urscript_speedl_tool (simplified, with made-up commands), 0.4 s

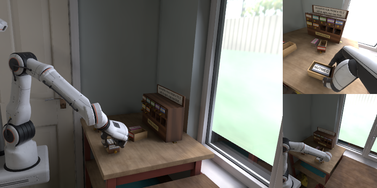R -129 549 1093, -19 90 39, 90 0 44, 28, tips 21 32 176, 22 101 178, 9 62 99, -14 57 89, -30 56 80. Base. Camera 600, 1 25 97, 100 -3 0

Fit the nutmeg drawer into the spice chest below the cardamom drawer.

speedl(in_tool([0.069, 0.002, -0.047, -0.17, 0.05, 0.33]), a=5)
rq_move(231)
set_thumb([-0.002, -0.001, 0.000])
set_index([0.000, 0.000, 0.000])
set_middle([0.000, 0.000, -0.011])
set_ring([-0.002, 0.002, -0.012])
set_little([-0.001, 0.002, -0.009])
set_base([0.000, 0.000, 0.000])
